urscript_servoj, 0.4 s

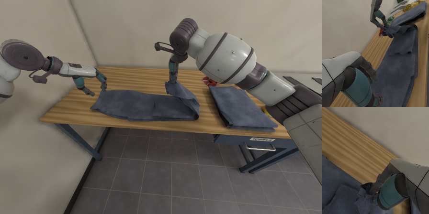R joints 107 28 -64 100 53 -97 60, 792 -13 996, -13 0 -99, 99 0 -13, 0, tips 21 46 154, 31 63 155, 6 63 155. L joints 63 77 -20 118 88 -61 -13, 656 372 996, 17 -1 -99, -71 69 -13, 36, tips 22 -30 153, 30 -86 154, 5 -88 154. Torso joints 373. Base. Head 5 45. Camera 236 7 1325, 70 6 -71, 9 -100 0
servoj([1.8716, 0.4834, -1.1176, 1.7386, 0.9224, -1.6935, 1.0546]) # right
rq_move(255) # right
set_thumb([0.021, 0.046, 0.154]) # right
set_index([0.031, 0.063, 0.155]) # right
set_middle([0.006, 0.063, 0.155]) # right
servoj([1.0955, 1.3362, -0.3523, 2.0637, 1.5363, -1.0658, -0.2304]) # left
rq_move(178) # left
set_thumb([0.022, -0.030, 0.153]) # left
set_index([0.030, -0.086, 0.154]) # left
set_middle([0.005, -0.088, 0.154]) # left
set_torso([0.373])
set_base([0.000, 0.000, 0.0000])
set_head([0.0875, 0.7854])

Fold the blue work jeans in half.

servoj([1.8849, 0.4535, -1.1062, 1.6612, 0.9950, -1.7368, 1.0149]) # right
rq_move(254) # right
set_thumb([0.025, 0.077, 0.141]) # right
set_index([0.029, 0.043, 0.146]) # right
set_middle([0.007, 0.051, 0.149]) # right
servoj([1.0353, 1.3168, -0.3477, 2.2340, 1.3733, -0.9274, -0.1215]) # left
rq_move(169) # left
set_thumb([0.022, -0.027, 0.153]) # left
set_index([0.030, -0.089, 0.154]) # left
set_middle([0.006, -0.088, 0.154]) # left
